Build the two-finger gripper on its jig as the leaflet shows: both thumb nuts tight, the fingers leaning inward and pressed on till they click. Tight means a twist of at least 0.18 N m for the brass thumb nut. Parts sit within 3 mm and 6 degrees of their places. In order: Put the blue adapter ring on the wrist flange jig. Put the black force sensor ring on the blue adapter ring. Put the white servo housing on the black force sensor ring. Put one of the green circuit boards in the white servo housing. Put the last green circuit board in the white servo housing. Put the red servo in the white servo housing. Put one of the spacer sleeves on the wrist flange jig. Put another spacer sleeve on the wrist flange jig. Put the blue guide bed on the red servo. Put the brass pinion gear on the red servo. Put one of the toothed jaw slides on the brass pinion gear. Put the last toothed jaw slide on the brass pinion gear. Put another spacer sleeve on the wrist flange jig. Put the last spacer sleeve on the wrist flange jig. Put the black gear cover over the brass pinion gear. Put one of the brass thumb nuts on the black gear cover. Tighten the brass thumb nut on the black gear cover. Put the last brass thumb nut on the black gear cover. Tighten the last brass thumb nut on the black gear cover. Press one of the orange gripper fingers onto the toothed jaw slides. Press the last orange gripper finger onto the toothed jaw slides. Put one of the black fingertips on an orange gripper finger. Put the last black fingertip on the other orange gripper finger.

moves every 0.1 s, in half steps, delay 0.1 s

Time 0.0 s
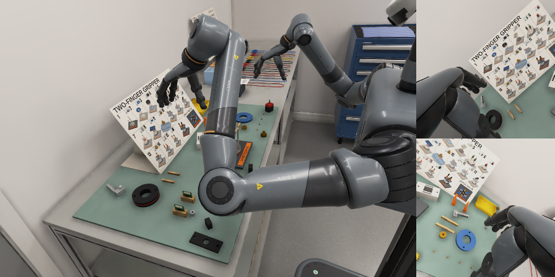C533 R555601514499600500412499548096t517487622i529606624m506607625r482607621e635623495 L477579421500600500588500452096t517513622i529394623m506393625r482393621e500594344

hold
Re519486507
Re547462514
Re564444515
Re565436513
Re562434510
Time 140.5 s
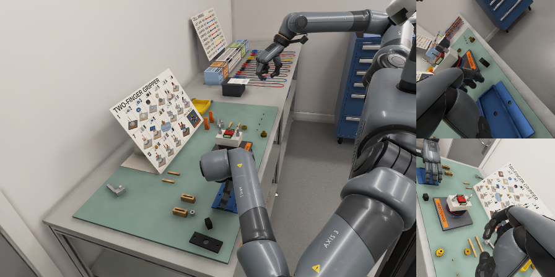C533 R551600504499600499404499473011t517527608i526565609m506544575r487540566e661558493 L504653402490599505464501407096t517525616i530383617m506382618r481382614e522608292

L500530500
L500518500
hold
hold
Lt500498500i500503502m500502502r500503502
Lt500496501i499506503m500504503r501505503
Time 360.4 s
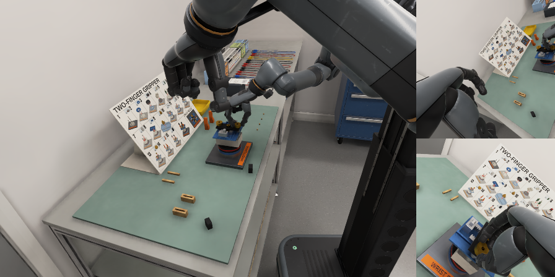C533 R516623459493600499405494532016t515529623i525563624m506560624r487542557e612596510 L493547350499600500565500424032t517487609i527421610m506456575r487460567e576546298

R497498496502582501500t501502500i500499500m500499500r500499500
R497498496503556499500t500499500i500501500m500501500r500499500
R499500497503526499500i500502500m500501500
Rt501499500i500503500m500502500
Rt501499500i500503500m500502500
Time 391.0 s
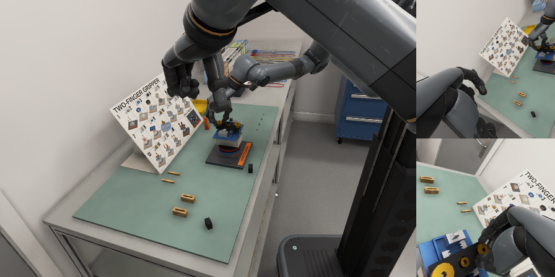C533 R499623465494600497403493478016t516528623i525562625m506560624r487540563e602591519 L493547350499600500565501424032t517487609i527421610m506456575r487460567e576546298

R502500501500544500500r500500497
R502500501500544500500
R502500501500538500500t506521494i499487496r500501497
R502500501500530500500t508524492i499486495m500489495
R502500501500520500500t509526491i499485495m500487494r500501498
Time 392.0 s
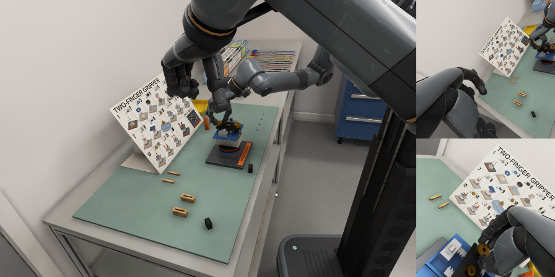C533 R499623465493600499402493520015t512529623i525561625m506561625r486542557e603599505 L493547350500600500565500424032t517487609i527421610m506456575r487460567e576546298

R500498500500510500500
R500498500500522500500
R500500500500528500500
R501500498500528500500t513528490
R501498498500520500500
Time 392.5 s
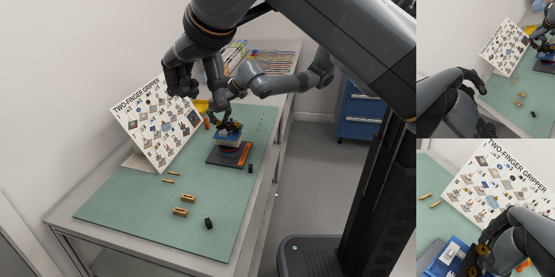C533 R499623466493600500407493536014t513529623i525561625m506559624r486542557e602601499 L493547350500600500565500424032t517487609i527421610m506456575r487460567e576546298

R500498496500510500500
hold
hold
hold
R500498496500514500500t514528490i498482493m500491495
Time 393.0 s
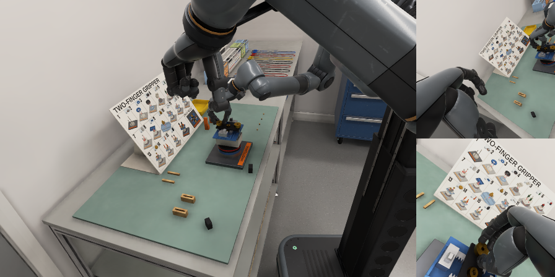C533 R499623466493600501409493540014t513529623i525562625m506558624r486542557e601601498 L493547350500600500565500424032t517487609i527421610m506456575r487460567e576546298

R500498496500528500500e485506475
R500498496499530502500
R500498496499524502500
R500498496500516500500
Rt515528490
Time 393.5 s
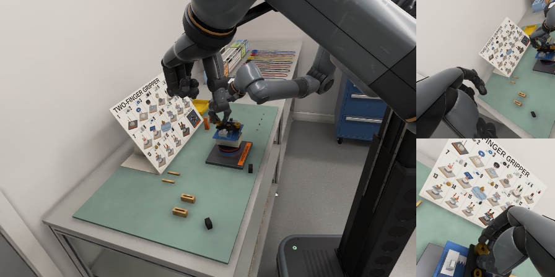C533 R499623466493600502418493557015t516529623i525562625m506559624r486542557e599602493 L493547350500600500565500424032t517487609i527421610m506456575r487460567e576546298

R499500497t508527490m500489495
hold
Rt503526490
Rt502520493i499486495m500492496
Rt501507499i500495499m500497499
Rt501499500i500501500m500501500
Rt501499500i500501500m500501500
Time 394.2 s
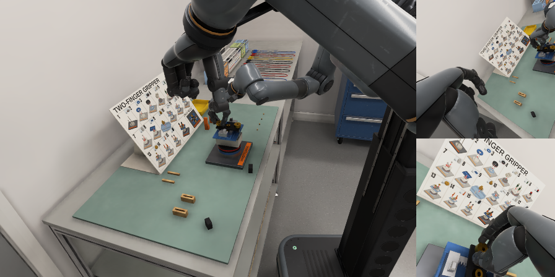C533 R499623465493600502419493558016t521528624i525563626m506560624r486542557e599602492 L493547350500600500565500424032t517487609i527421610m506456575r487460567e576546298

Rt501499500i500502500m500502500
Rt501498500i500502500m500502500
Rt500495500i501506499m500506500r500499502
Rt497496500m500507500r500499505
Rt496499500i500503499m500506500r500499505
Rt496501500m500502501r500499506
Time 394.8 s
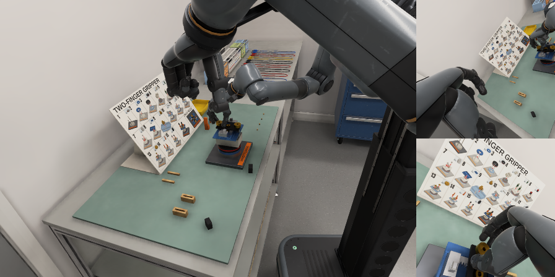C533 R499623465493600502419493558028t521524624i526569625m506567624r487542559e599602492 L493547350500600500565500424032t517487609i527421610m506456575r487460567e576546298

R499494502t497504500i500497500m500498501r500499506
R501474503t499505499i500498500m500499500r500499504
R499456506500496500500t500512497i500495499m500495498r500500499
R494462530500474500500t500502500i500499500m500498500r500500501
R493478556501450498500t500505499i500497499m500496499r500500499
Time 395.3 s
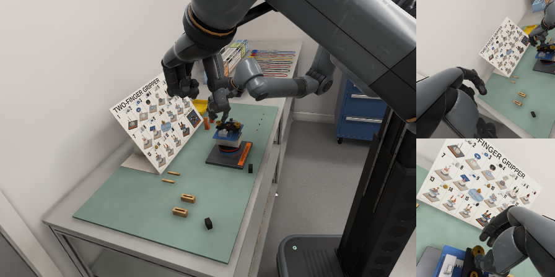C533 R498618466493600502418493557020t517530623i525567624m506567624r487540566e597602492 L493547350500600500565500424032t517487609i527421610m506456575r487460567e576546298

R490498575501438498500t500495501i500500501m500501500r500500501
R489514582500432500500r500500501e538460601
R489522582500432500500m500502501e534448601
R489524579500432500500
R488526576500432500500
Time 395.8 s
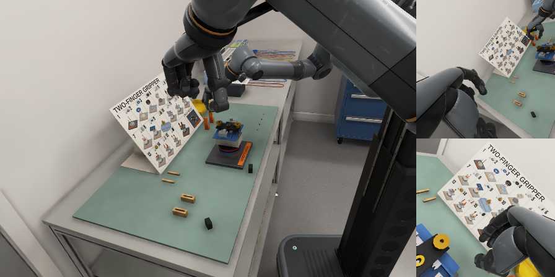C533 R495619487494600499400494498022t517528623i525566625m506566624r487540567e606590520 L493547350499600500565501424032t517487609i527421610m506456575r487460567e576546298

R489526577500432500500
R488524581498432499500e477428571
R486526584499432497500e461438552
R487526582500432500500e449452533
R488524581500434500500e438470514
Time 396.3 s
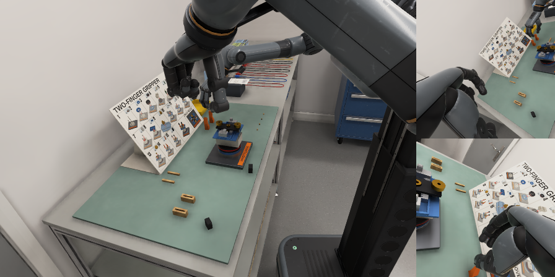C533 R492625506496600497418495443022t517528623i525566625m506567625r487540567e601575536 L493547350499600500565501424032t517487609i527421610m506456575r487460567e576546298

R489522573500436500500
R491520565500442500500
R493518552500456500500
R494514539500472500500
R498506521
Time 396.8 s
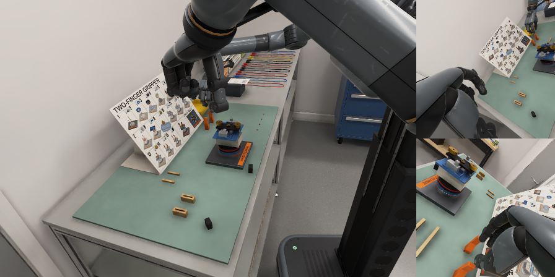C533 R489631524497600495460495409022t517528623i525566625m506567625r487540567e583570535 L493547350499600500565501424032t517487609i527421610m506456575r487460567e576546298

R501500507503496499500
hold
hold
R500518500
R502536501
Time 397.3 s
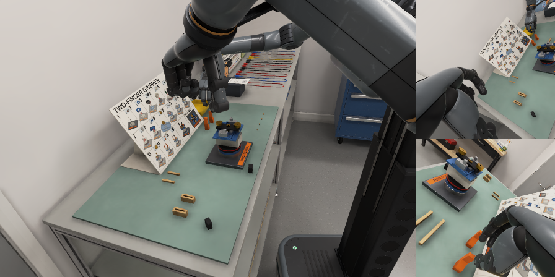C533 R489632527498600496465496406022t517528623i525566625m506567625r487540567e579570534 L493547350499600500565501424032t517487609i527421610m506456575r487460567e576546298

R500544500
R500544500
R501538498
R500528500
R500516500
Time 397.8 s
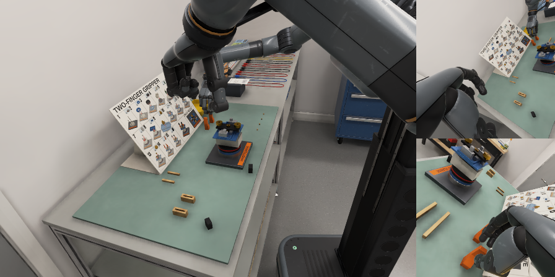C533 R489643527498600496465495406022t517528623i525566625m506567625r487540567e577573531 L493547350500600500565500424032t517487609i527421610m506456575r487460567e576546298

hold
hold
Rt500502500i500496500m500497500
Rt500505500i499493500m500495500
Ri499493499m500495500
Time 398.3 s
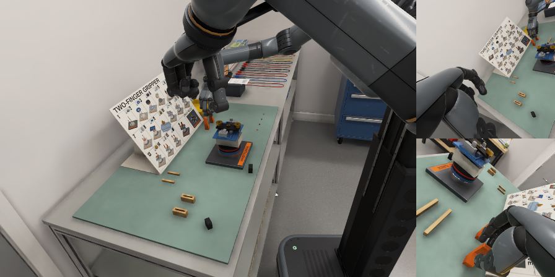C533 R489645527498600496465496406017t517530623i525562625m506564625r487540567e577573530 L493547350500600500565500424032t517487609i527421610m506456575r487460567e576546298

Rt500504500i499493499m500495500
Rt500503500i499494500m500495500
Rt500503500m500494500
Rt500504500i500499500m500494500
Rt500499500i500500499m500494500
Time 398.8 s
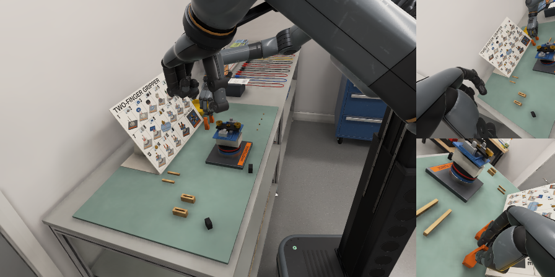C533 R489644527498600496465496406006t517534624i524556625m506556625r487540567e577573530 L493547350500600500565500424032t517487609i527421610m506456575r487460567e576546298

Rt500506498i500494498m500497498
Rt502518493i499488496m500493495r500500497
Rt503530487i499484494m500489492
Rt504531486i499483493m500487493r500500497
R500498500m500487493r500500497
